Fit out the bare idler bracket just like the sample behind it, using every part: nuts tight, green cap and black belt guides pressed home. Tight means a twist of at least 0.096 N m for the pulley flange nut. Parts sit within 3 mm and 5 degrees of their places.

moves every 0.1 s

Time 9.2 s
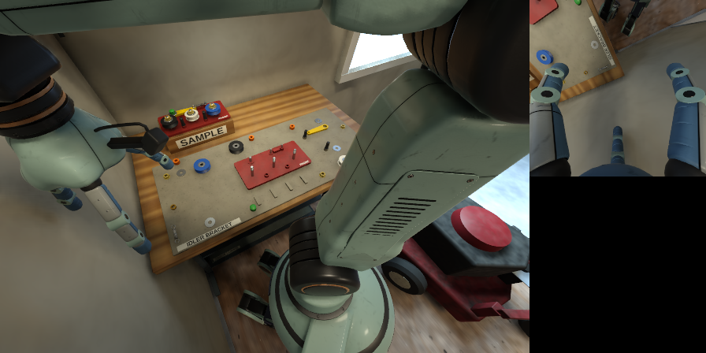C553 R448568289500600499454500411142t500418647i571541647m429541647e535507283

hold
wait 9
B495501500
B484504500
B473507500
B472507500
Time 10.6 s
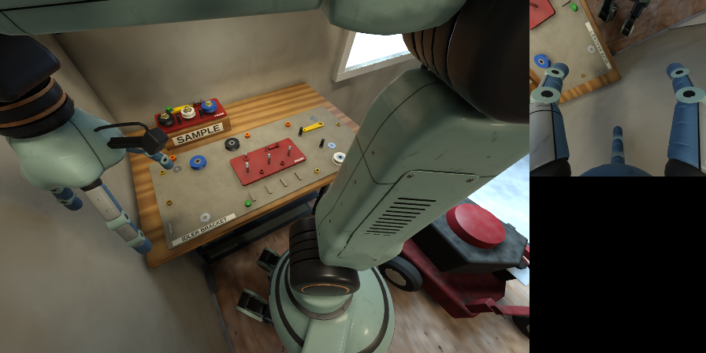C553 R448568289500600499454500411142t500418647i571541647m429541647e533507284

B482504500
hold
hold
hold
hold
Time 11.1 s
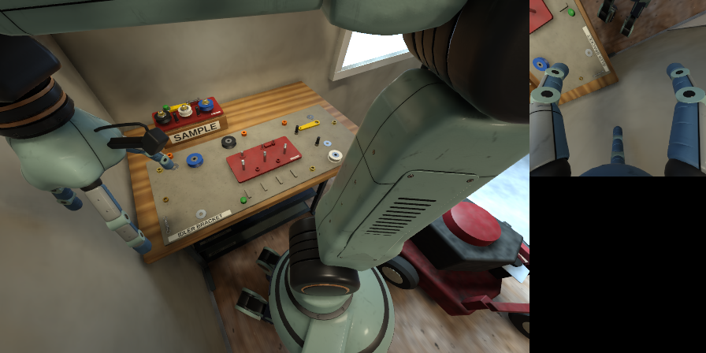C553 R448568289500600499454500411142t500418647i571541647m429541647e535507283

hold
hold
R500502503t500502500i498499500m502499500
R502503506t500512500i490494500m510494500
R504506513501501500500i490494500m510494500
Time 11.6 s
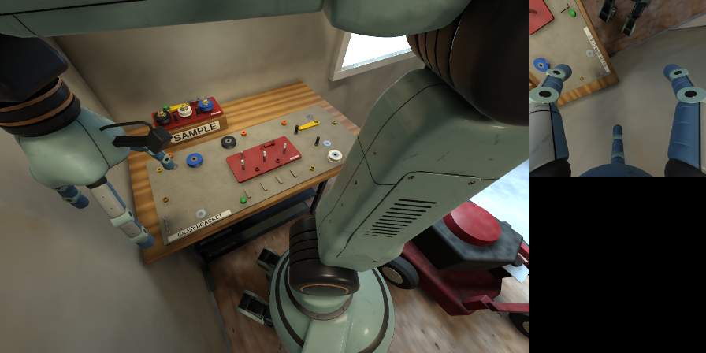C553 R449569291500600500454500411133t500425647i565537647m435537647e535507282

R504510519501502500500t500510499i491495499m509495499
R506514527500502500500t500507499i491495499m509495499
R507516533500503500500t500506500i490495500m510495500
R509518537500504500500t500506500i489494500m511494500
R509520539501505500500t500506500i489494500m511494500
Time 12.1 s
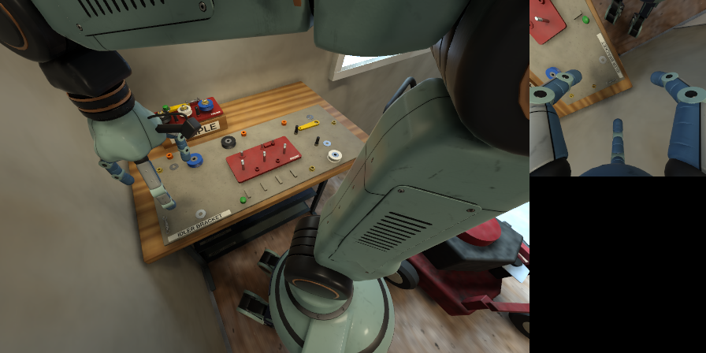C553 R453577307500600499449499414103t500437647i550529647m450529647e534506276

R510521542501505500500t500507500i490494500m510494500
R510521543501506500500t500508500i490494500m510494500
R509521541501506500500t500508500i490494496m510494496
R509521541501507499500t500509500i490494492m510494492
R510521542501507499500t500509500i488493487m512493487
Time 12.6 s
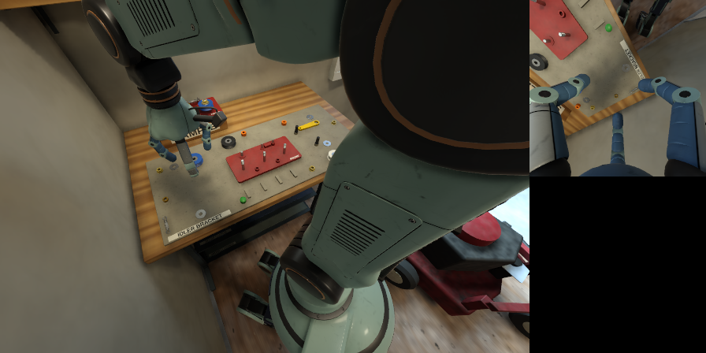C553 R458587327500600499441499420074t500448646i535521643m465521643e524506274

R510521542501507500500t500510498i490494490m510494490
R509521542501507500500t500512493i492495494m508495494
R509521542501508500500t500512490i497498498m503498498
R509521542501508500500t500512488i498499499m502499499
R509520541501508500500t500512494i496498498m504498498
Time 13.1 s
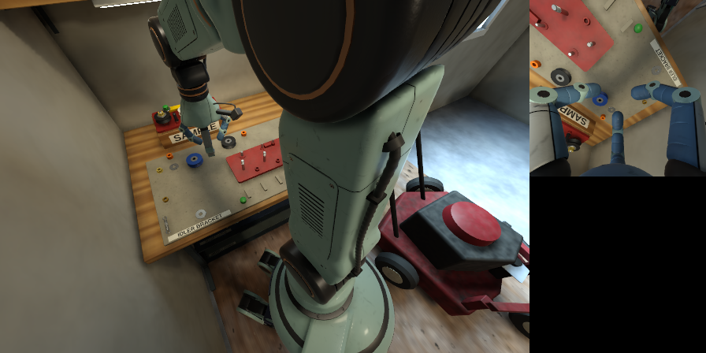C553 R464600352499600499429499430044t500468635i525514633m475514633e512507284

R509521542501508499500t500512498i485491491m515491491
R509521541501507499500t500497503i499500500m501500500
R509521541501507500500t500497498i503502502m497502502
R509521541501508500500t500498497
R510521543501508500500
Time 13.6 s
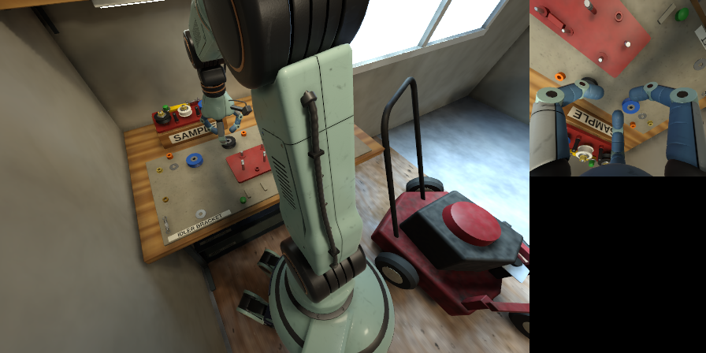C553 R469611374500600499419500441038t500471633i523513632m477513632e503512301

R510521542501507500500t500502499
R509521541501506500500
R508521540501506500500
R509521541501505500500
R510521541501505500500
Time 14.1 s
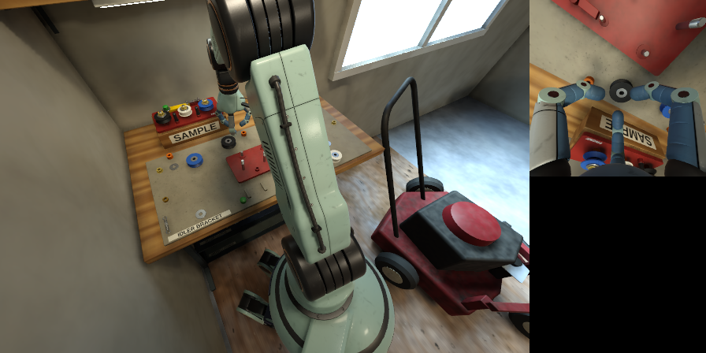C553 R475622397500600499413500450039t500472632i523514633m477514633e499521320

R509521540501505500500
R509522538500504500500
R507521531
R505518521501501500500
R502512510
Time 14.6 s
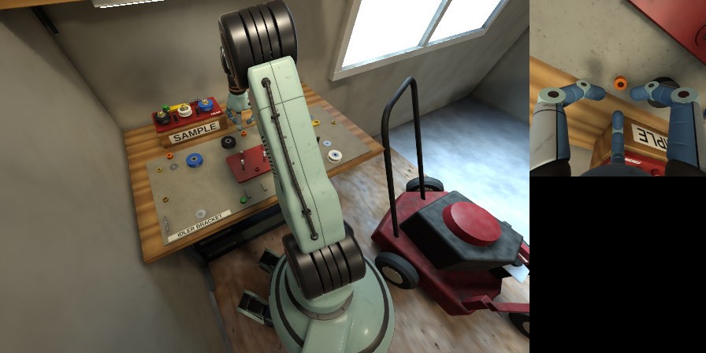C553 R479633413500600499411500454039t500472632i523514633m477514633e498533336

R500506503501501500500
hold
R500501500
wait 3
R500500499
R500500496
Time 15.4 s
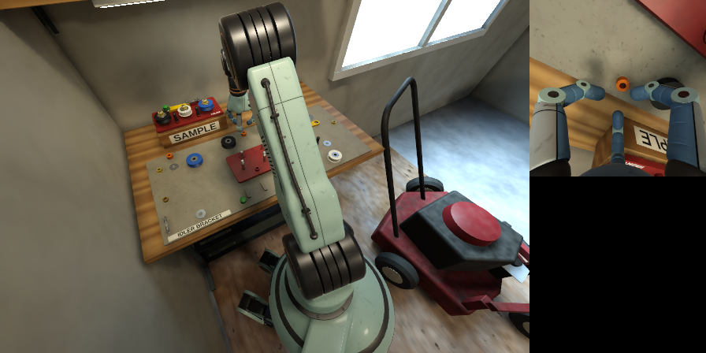C553 R479634413500600500411500455039t500472632i523514633m477514633e498534337

R499501495
R499503496
R500505498
R500505499
R500506500
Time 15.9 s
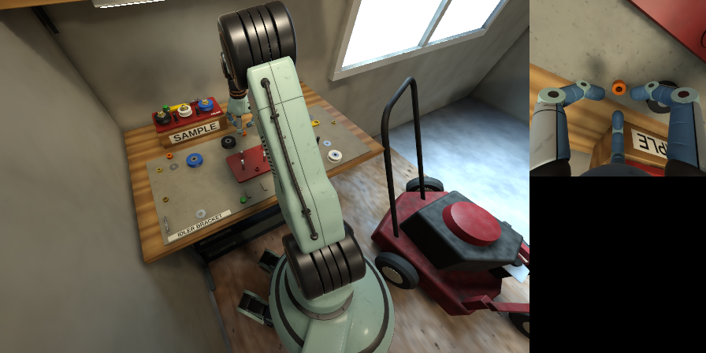C553 R479636412500600500411500455039t500472632i523514633m477514633e498534337

R500506500
R500506500
R500506500
R500506500
R500505500
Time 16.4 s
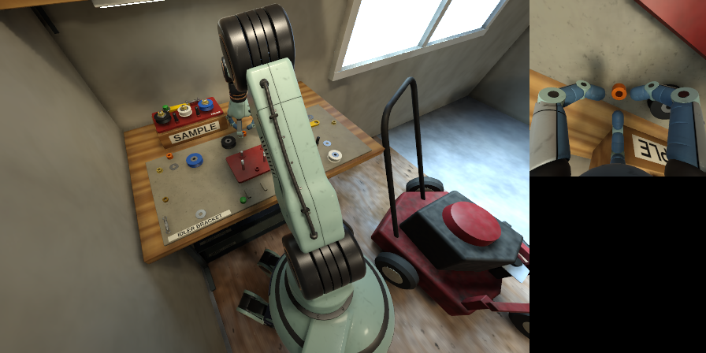C553 R479639412500600500411500455039t500472632i523514633m477514633e497535338

R500505500
R500506500
R500506500
R500506500
R500506500
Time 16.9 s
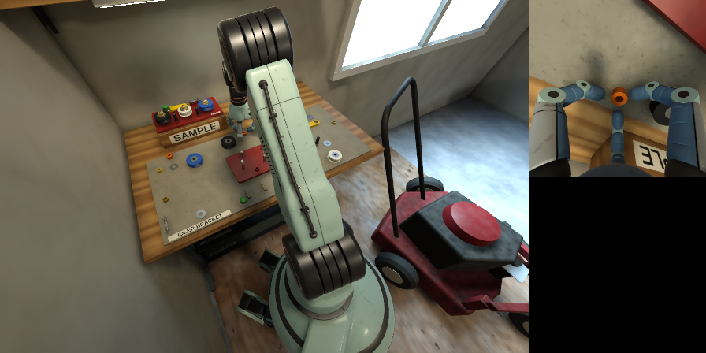C553 R479642412500600500411500455039t500472632i523514633m477514633e497536339

R500505500
R500504500
R500500500
hold
hold
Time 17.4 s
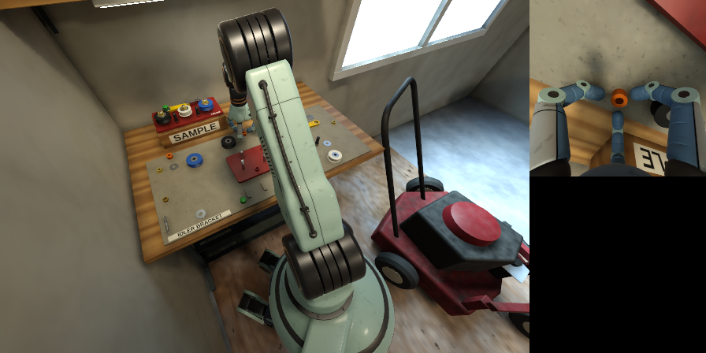C553 R479643412500600500411500455039t500472632i524514633m477514632e497536339

hold
Rm499500500
hold
R500500500t500505500i496497500m504497500
R500499500m504498500
Ri496497500m504498500
Rt500503500i496498500m504498500
Rt500503500i496498500m504498500
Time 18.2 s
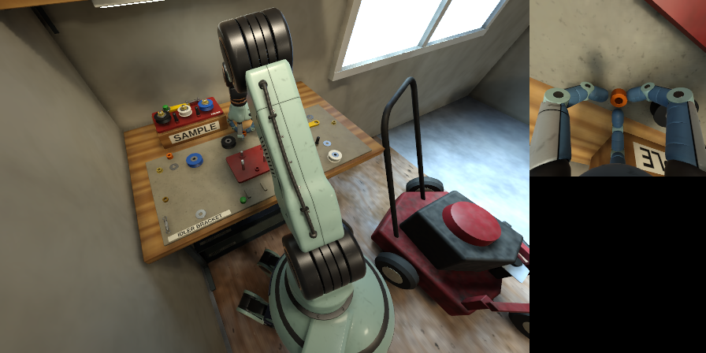C553 R479643412500600500411500455029t500477632i519511633m480511632e497536339

Ri496498500m504498500
Rt500503500i496498500m504498500
Rt500504500i498499500m504497500
Rt500499500i501500500m504497500
Rm504497500
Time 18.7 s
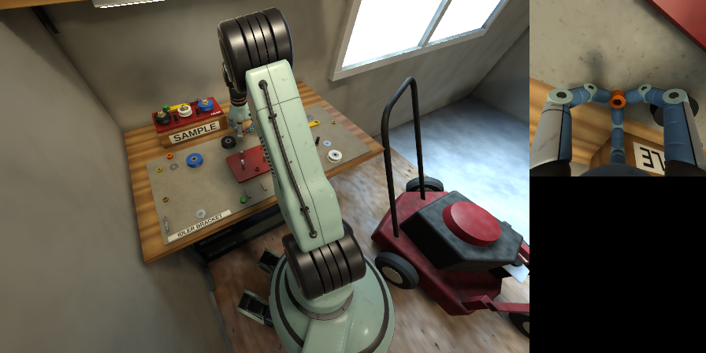C553 R479643412500600500411500455020t500481633i516510633m486508633e497536339

Rm504498500
Rm504498500
Rm505498500
Rm505498500
Rm505497500
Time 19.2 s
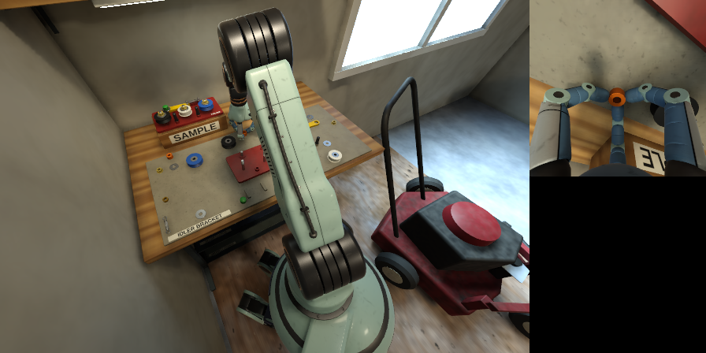C553 R479643412500600500411500455018t500478633i517510633m491505633e497536339

Rm504497500
Rt500504498i496498497m503498497
Rt500506497i493496496m504498495
Rt500505498
Rt500505498i493495496m503498497
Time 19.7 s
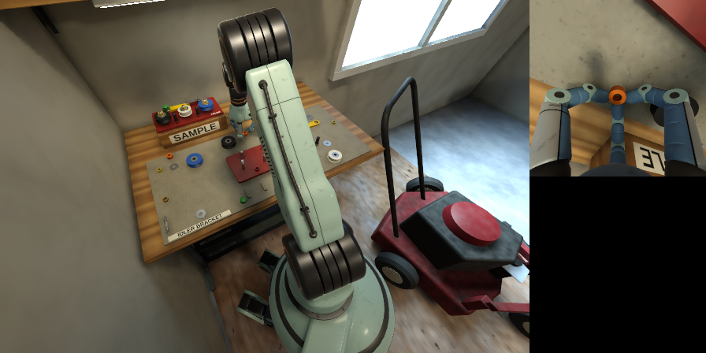C553 R479643412500600500411500455013t500480632i516510632m496503631e497536339

Rt500506497i493494495m504497497
Rt500507497i493493495
hold
R500498499
R500495496t500507496i494492495
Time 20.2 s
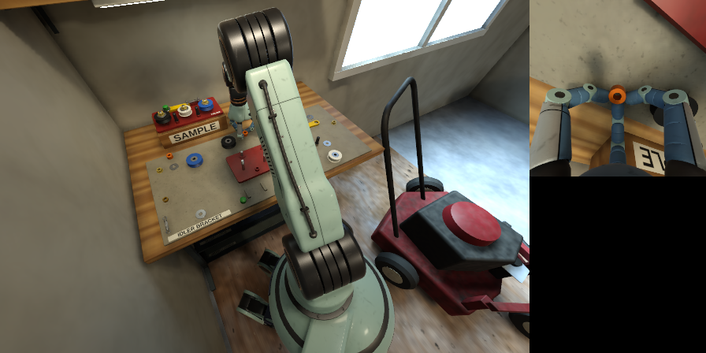C553 R479642411500600500411500455011t500480633i514511632m497502630e497536339

R500491490
R500486480m501500500
R501482469t500506496i495492495m499501502
R502481459t500507495i494491494m500501501
R502480452i494490494
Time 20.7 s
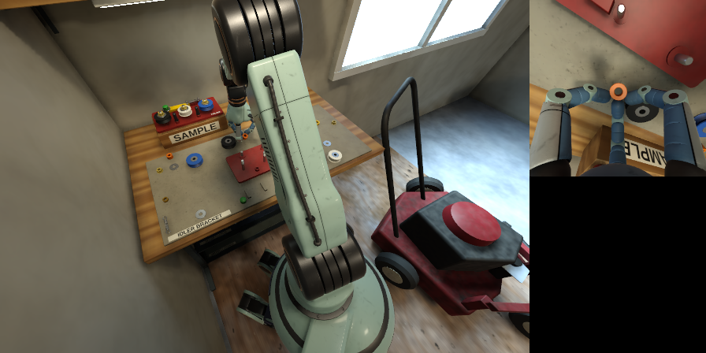C553 R479635398500600500411500455010t500481632i514511632m498501630e498526327

R502480449m503498496
R501480448t500508495i493489493m504497495
R502481448t500509494i492488492m505497495
R502484452t500510493i491488491
R502489458m501499500
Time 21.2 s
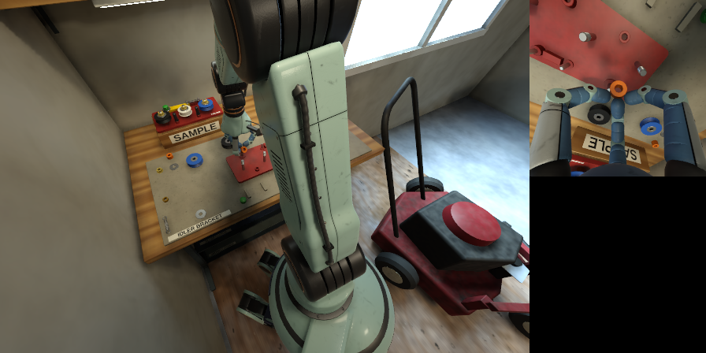C553 R480625373500600501411500455010t500481632i514511632m502499626e503513303

R501496471m501499499
R500502486
R499504496t500509494i494488493m499501501
Rt500507495i496489495m497502503
hold
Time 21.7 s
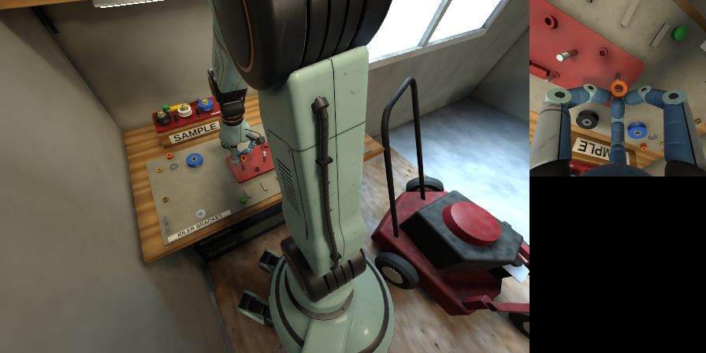C553 R480625363500600500411500455010t500481632i514511632m502499625e505511297

hold
Rt500505496i498493497m497501502
hold
Ri498493497
Rt500505497
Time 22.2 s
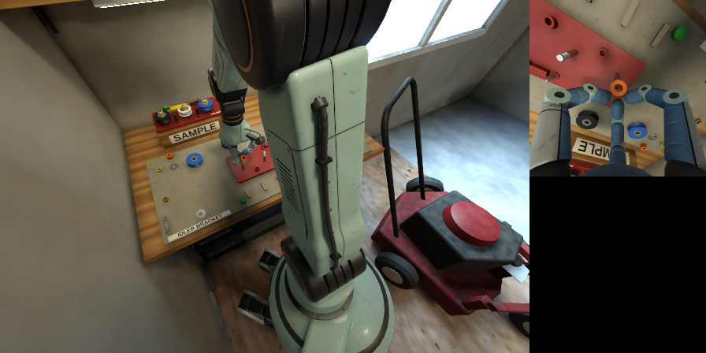C553 R480625363500600500411500455011t500481632i515510633m498501628e505511298

hold
R499499499
R496497498
R491496495
R485497492499500499500
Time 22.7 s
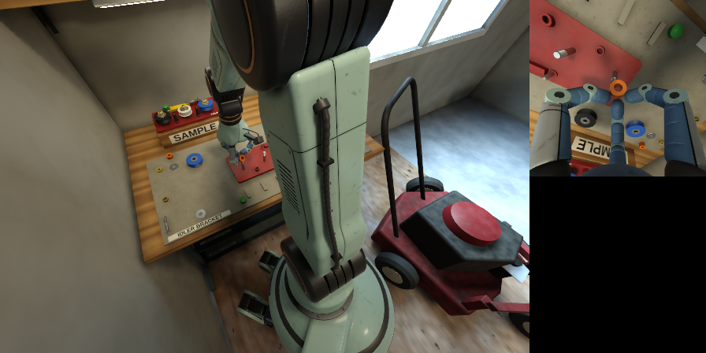C553 R478624362500600500411500455011t500481632i516510633m498501629e505511297

R478500490498500496500
R473505487496500494500
R470513486495500493500
R469521487495500492500i495493496m501500500
R474525490495500492500i496493496m500501500
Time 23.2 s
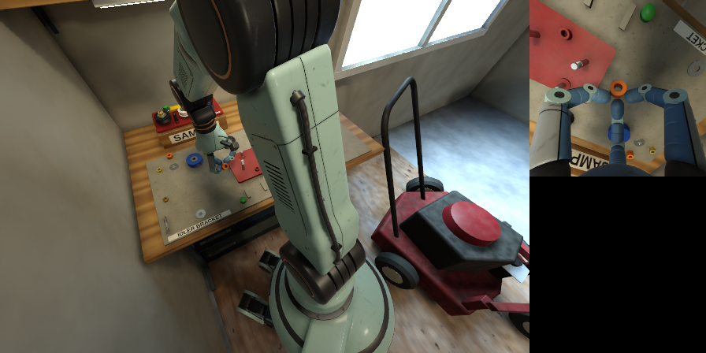C553 R464628355512599493411507455011t500481632i516510633m498501629e497515303

R482525493495500493500
R489523496495500494500t500504498
R495518498497500496500
R498513499
R499508500i495494496m500499500
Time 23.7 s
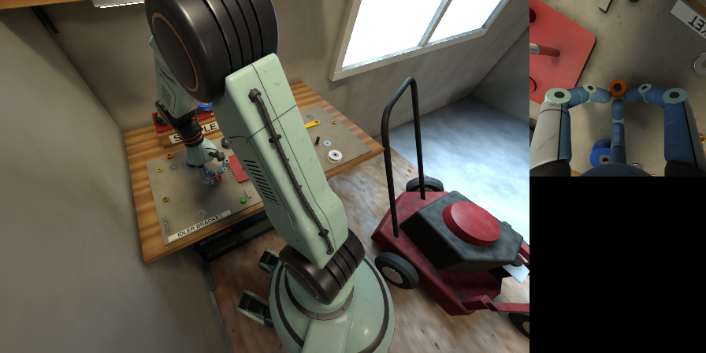C553 R458639353521597486412513454011t500480632i516510633m498502629e487522311

R500505500
R500503500
R500502500t500502499i498497498
Rt500499500i500499500m500501500
Rt500498500i502501500m498502500
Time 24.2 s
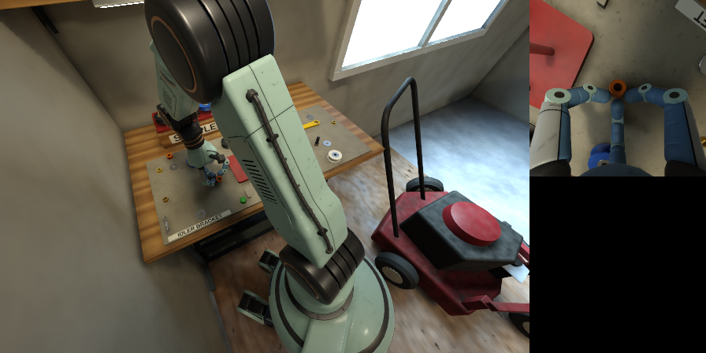C553 R458641353521597486412513454011t500480632i516510633m498501629e487522312

Rt500496500i504502500m496503500
Rt500492500i508505500m486508502
Rt500496500i504503500m483509503
Rm485508503
hold
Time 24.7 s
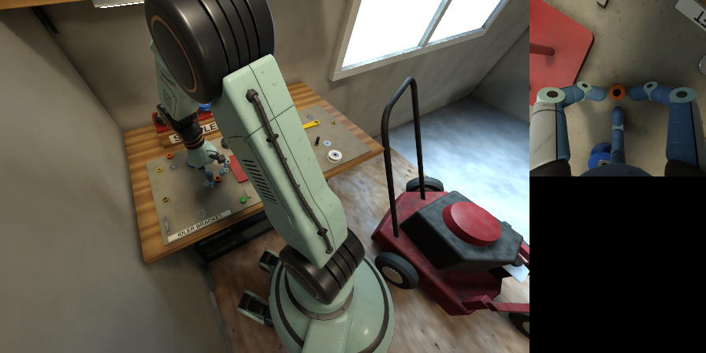C553 R458641353521597486412513454032t500474632i522513633m483510631e487522312

Rm496503502
hold
Rt500500501m499501501
hold
R500498500
R501496499501500502500
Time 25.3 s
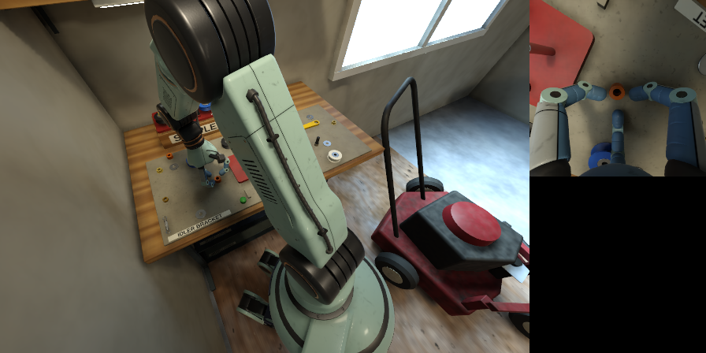C553 R458641353521597486412513454035t500474633i522513633m478513633e487522312

R503494498504500506500
R505493498507500511500
R505492498508500513500
R504492498507500511500
R502494498505500508500
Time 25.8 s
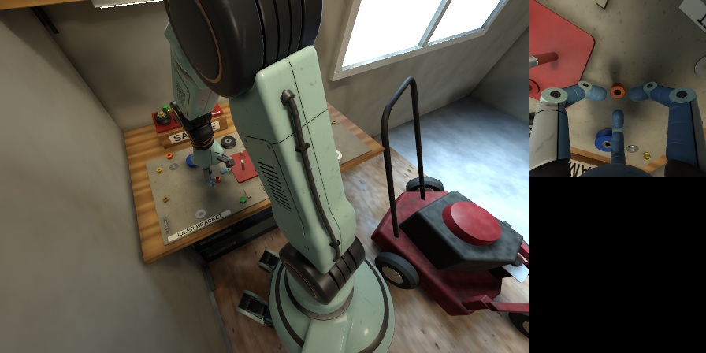C553 R460637352504600498411502455035t500474633i522513633m478513633e496515303

R501497499
R500499500501500502500
hold
hold
hold
R500495500
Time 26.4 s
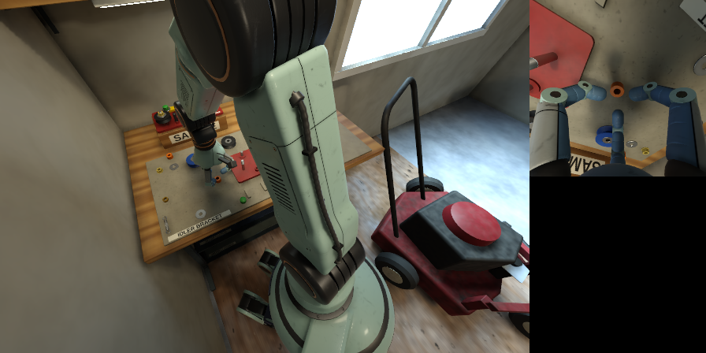C553 R460636352499600500411500455035t500474633i522513633m478513633e498514301

R501492500500504499500
R502495501500519499500
R502501501500532500500
R501505501500525500500
R501506500500509500500
